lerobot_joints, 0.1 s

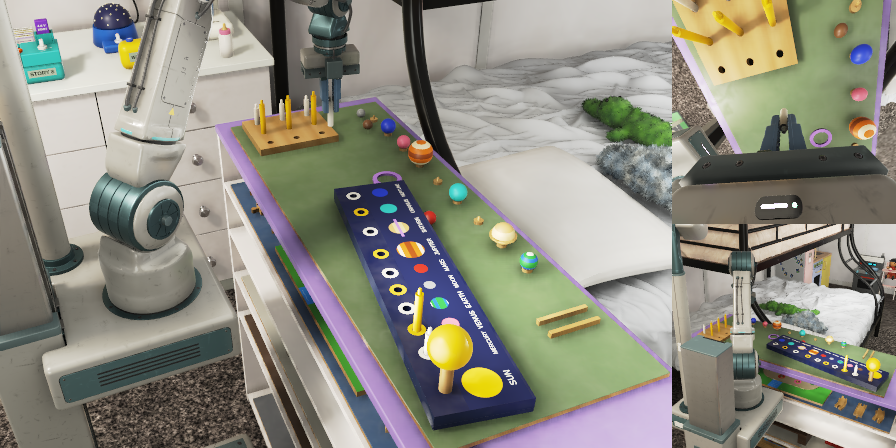R joints -31 23 -2 94 1 62 130, 506 254 132, 0 1 -100, 98 -20 0, 10. Torso joints 543. Base. Camera -49 -999 754, 34 76 -56, 91 -42 -1
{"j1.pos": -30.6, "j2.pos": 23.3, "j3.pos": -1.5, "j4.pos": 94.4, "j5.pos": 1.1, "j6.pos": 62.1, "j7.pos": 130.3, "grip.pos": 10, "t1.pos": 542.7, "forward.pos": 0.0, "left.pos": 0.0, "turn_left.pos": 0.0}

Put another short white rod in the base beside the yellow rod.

{"j1.pos": -26.7, "j2.pos": 18.1, "j3.pos": -2.8, "j4.pos": 100.8, "j5.pos": 1.3, "j6.pos": 61.2, "j7.pos": 125.0, "grip.pos": 0, "t1.pos": 542.7, "forward.pos": -0.1, "left.pos": 0.0, "turn_left.pos": 0.0}
